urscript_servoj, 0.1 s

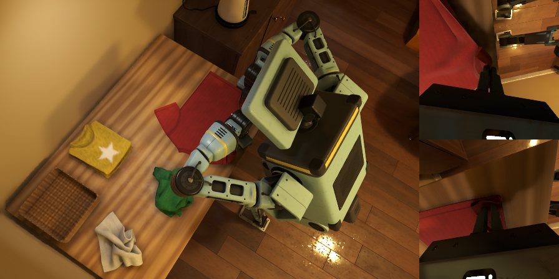R joints 140 40 -109 126 -86 76 -5, 412 -150 17, 0 0 -100, -100 2 0, 9. L joints 139 34 -91 136 111 -85 -10, 310 109 89, -13 0 -99, -93 35 13, 5. Torso joints 280. Base. Camera 233 669 1412, 13 -36 -92, -82 -56 10
servoj([2.4422, 0.6974, -1.8994, 2.2014, -1.4954, 1.3276, -0.0875]) # right
rq_move(234) # right
servoj([2.4332, 0.6016, -1.5926, 2.3718, 1.9358, -1.4850, -0.1728]) # left
rq_move(244) # left
set_torso([0.280])
set_base([0.000, 0.000, 0.0000])

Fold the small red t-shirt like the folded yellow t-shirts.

servoj([2.4402, 0.6967, -1.9018, 2.2005, -1.4983, 1.3271, -0.0877]) # right
rq_move(233) # right
servoj([2.4322, 0.6026, -1.5918, 2.3695, 1.9373, -1.4850, -0.1769]) # left
rq_move(240) # left
